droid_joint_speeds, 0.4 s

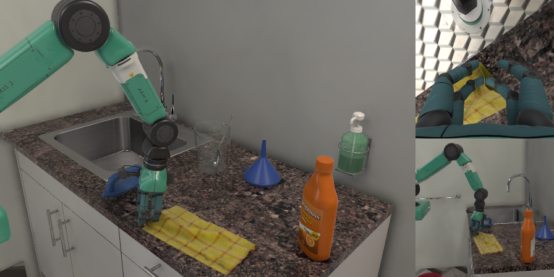R joints 14 49 106 5 35 -78, 488 -92 33, -15 9 -98, 50 87 0, 33, tips 18 -17 147, 18 31 147, -18 7 144, -18 -9 145. Torso joints 932. Camera 8 -855 636, 62 68 -39, 74 -67 1

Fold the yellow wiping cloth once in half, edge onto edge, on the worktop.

[0.01, 0.08, -0.07, 0.03, 0.05, -0.04, 0.74, 0.000, 0.000, 0.000, 0.000, 0.000, 0.000, 0.000, 0.000, 0.000, 0.000, 0.000, 0.000, 0.000]
